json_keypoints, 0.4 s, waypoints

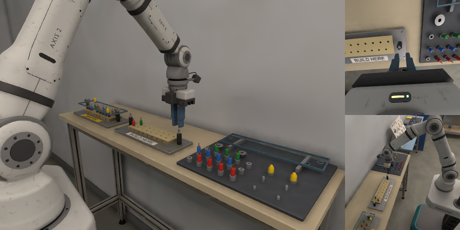R 543 110 99, 0 1 -100, 15 -99 -1, 18. Base. Camera 48 -515 373, 58 76 -29, 80 -61 -1
{"arm": {"points": [543.0, 109.3, 219.5, 540.2, 128.6, 99.6, 545.7, 91.4, 99.4]}, "base": [0.0, 0.0, 0.000]}

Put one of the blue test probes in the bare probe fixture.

{"arm": {"points": [545.7, 21.8, 214.7, 542.8, 40.4, 94.7, 548.3, 3.2, 94.8]}, "base": [0.1, 0.0, 0.000]}
